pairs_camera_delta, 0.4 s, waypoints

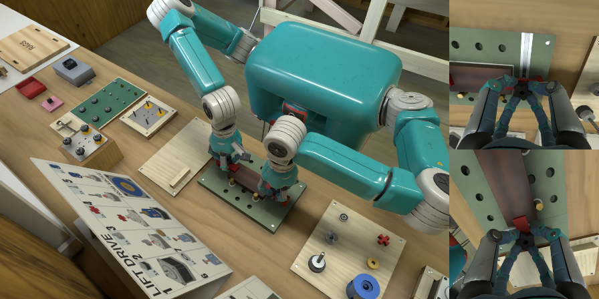R 8 27 826, 7 59 80, -98 -10 16, 20, tips 0 -17 123, 24 0 124, 0 16 121, -13 0 120. L 135 105 754, 7 60 80, 98 -19 6, 19, tips 0 15 122, 23 0 125, 0 -17 122, -13 0 121. Base. Camera 735, -7 -60 -79

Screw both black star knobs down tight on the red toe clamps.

R: position x=+0 y=+0 z=-1 rotation rx=+0.1 ry=+0.0 rz=+0.0 grip=-15 thumb thumb_x=+0 thumb_y=+2 thumb_z=-1 index index_x=-12 index_y=+2 index_z=-4 middle middle_x=-1 middle_y=-2 middle_z=+0 ring ring_x=+2 ring_y=+2 ring_z=-1 | L: position x=+2 y=+1 z=-2 rotation rx=-0.1 ry=+0.1 rz=+0.3 grip=-15 thumb thumb_x=+1 thumb_y=-3 thumb_z=-1 index index_x=-18 index_y=+0 index_z=-8 middle middle_x=+4 middle_y=+5 middle_z=-2 ring ring_x=+3 ring_y=+0 ring_z=-1 | base forward=+0 left=+0 turn_left=+0.0
